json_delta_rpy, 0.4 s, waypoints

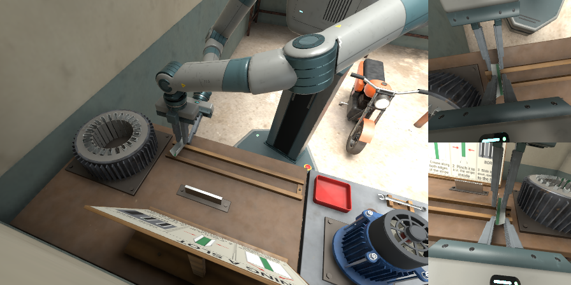R 587 -186 21, 83 35 -43, 39 -92 0, 26. L 616 -165 64, -1 1 -100, -39 92 1, 16. Base. Camera 919 258 670, -48 -42 -77, -68 73 2

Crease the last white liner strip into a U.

{"right": {"position": {"x": 0.0, "y": -0.6, "z": 1.8}, "rotation": {"roll": 0.1, "pitch": 0.0, "yaw": 0.0}, "grip": 0.12}, "left": {"position": {"x": 3.0, "y": -9.4, "z": -0.5}, "rotation": {"roll": -0.5, "pitch": -0.5, "yaw": -0.1}, "grip": 0.03}}
